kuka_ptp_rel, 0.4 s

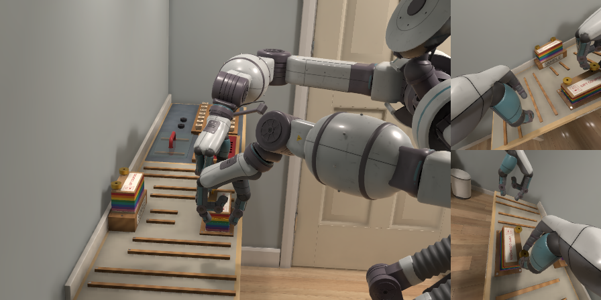R joints 125 28 -87 106 79 -57 21, 696 140 89, -3 3 -100, 49 87 1, 8, tips 22 37 153, 24 77 155, 9 55 79. L joints -11 98 50 124 74 -56 50, 661 375 112, 1 -14 -99, -100 -1 -1, 21, tips 22 -29 153, 22 -87 155, 8 -54 93. Torso joints 282. Base. Camera 616 1489 681, 3 -94 -35, -100 -5 4

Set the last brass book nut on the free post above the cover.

R: PTP_REL {A1 -0.21, A2 0.10, A3 -0.08, A4 0.18, A5 -0.28, A6 0.11, A7 0.12}
R: GRIP(0.0)
L: GRIP(21.1)
